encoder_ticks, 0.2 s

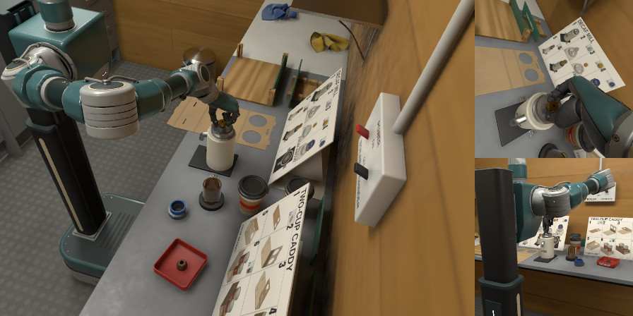R joints 110 26 -112 114 -111 48 -120, 487 79 192, -1 -1 -100, 76 65 -2, 20, tips 15 28 125, 24 61 127, 6 65 125, -10 40 66, -21 39 60. Torso joints 691. Base. Camera 689 -745 912, -12 68 -72, 96 25 8
3295,2341,772,3344,783,2592,680,20,15,28,125,24,61,127,6,65,125,-10,40,66,-21,39,60,691,0,0,2048

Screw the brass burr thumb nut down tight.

3280,2277,804,3359,703,2815,1030,1,17,49,118,22,51,122,6,54,121,-10,40,64,-21,39,57,690,0,0,2048
